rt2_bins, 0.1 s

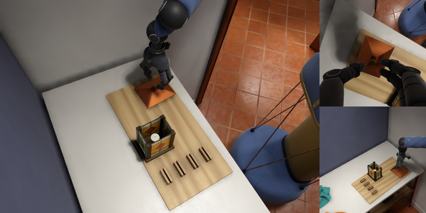R 847 -30 105, 0 0 -100, -81 59 0, 40, tips 0 -32 177, 15 31 178, -15 30 178. Base. Camera 849 629 960, -3 -52 -85, -100 -3 5

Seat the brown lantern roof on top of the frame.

0 128 128 123 128 128 128 206 128 128 128 128 128 128 128 128 128 128 128 128
